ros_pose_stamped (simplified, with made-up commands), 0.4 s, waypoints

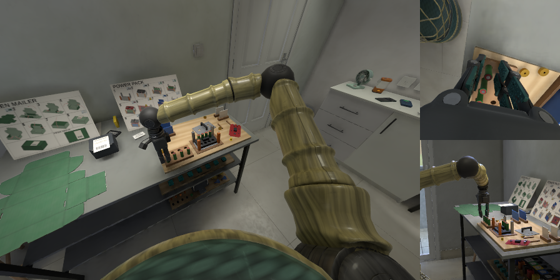R 644 68 79, 0 0 -100, 97 22 0, 30. Camera 130 -24 618, 71 -21 -67, -28 -96 0
pose: {position: {x: 0.6436, y: 0.0677, z: 0.0795}, orientation: {x: 0.623, y: 0.782, z: 0.000, w: 0.001}}
gripper: {position: 0.0298}

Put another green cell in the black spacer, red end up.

pose: {position: {x: 0.6437, y: 0.0675, z: 0.0799}, orientation: {x: 0.624, y: 0.782, z: 0.000, w: 0.001}}
gripper: {position: 0.0000}
